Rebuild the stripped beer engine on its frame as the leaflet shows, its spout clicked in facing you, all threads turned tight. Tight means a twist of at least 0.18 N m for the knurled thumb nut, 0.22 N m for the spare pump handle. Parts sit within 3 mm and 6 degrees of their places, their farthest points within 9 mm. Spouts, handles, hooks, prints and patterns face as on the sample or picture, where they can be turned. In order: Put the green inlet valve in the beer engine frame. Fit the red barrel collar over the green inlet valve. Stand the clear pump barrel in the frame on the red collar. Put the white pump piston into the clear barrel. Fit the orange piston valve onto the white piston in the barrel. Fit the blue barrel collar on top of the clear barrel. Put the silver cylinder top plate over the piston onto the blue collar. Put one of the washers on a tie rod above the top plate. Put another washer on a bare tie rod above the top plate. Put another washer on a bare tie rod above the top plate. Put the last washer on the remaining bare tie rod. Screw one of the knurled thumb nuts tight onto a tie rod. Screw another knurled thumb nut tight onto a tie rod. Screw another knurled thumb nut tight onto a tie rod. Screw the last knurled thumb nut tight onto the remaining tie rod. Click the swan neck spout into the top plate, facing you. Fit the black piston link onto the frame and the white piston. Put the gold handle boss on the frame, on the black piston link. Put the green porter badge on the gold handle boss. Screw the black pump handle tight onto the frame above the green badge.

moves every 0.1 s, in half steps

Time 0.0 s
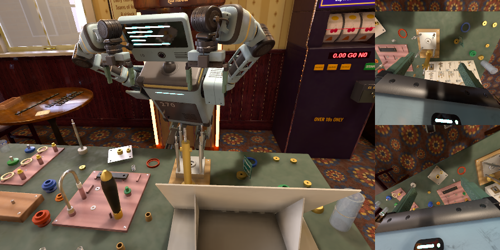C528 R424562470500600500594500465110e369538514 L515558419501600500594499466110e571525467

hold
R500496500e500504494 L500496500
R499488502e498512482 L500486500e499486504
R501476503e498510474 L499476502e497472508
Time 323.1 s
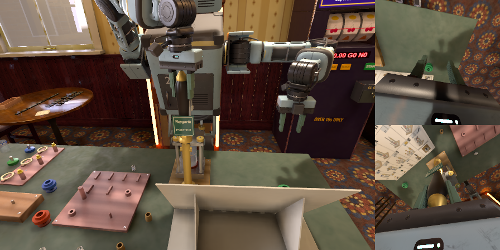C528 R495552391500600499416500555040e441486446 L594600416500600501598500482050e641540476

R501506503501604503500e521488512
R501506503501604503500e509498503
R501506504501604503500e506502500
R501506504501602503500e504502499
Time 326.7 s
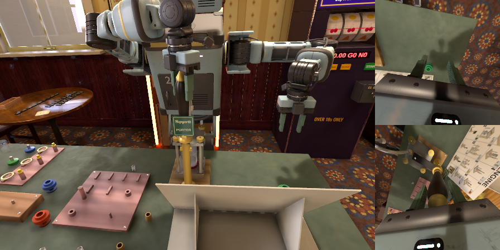C528 R495553392500600500567500426052e430509432 L594600416500600501598500482050e641540476

R500502500500398500500
R500500500500398500500
R499500497500428500500
R499500497500470500500
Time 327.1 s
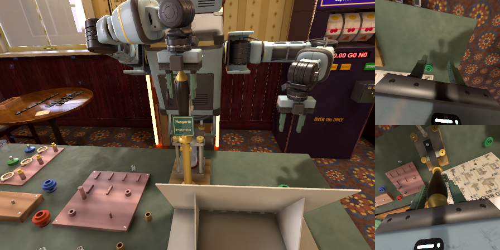C528 R495553391500600500597500478052e430512431 L594600416500600501598500482050e641540476

R499500497
hold
hold
R500500500500500500460
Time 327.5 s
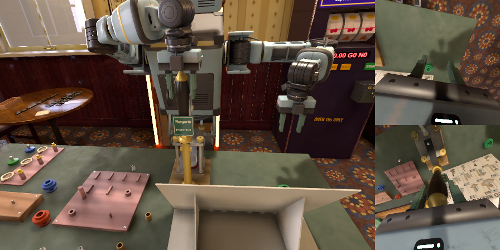C528 R495553391500600500598500478052e430512431 L594600416500600501598500482050e641540476

R500500500500500500460
R500500500500500500460
R497500501500500500490
R498500499500512500490e501490503
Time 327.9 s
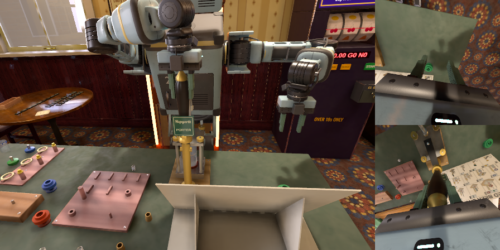C528 R495553391500600500597500478040e430512431 L594600416500600501598500482050e641540476

R500500500500552500490
R500500500500588500500
R500500500500600500500
R500500500500602500500
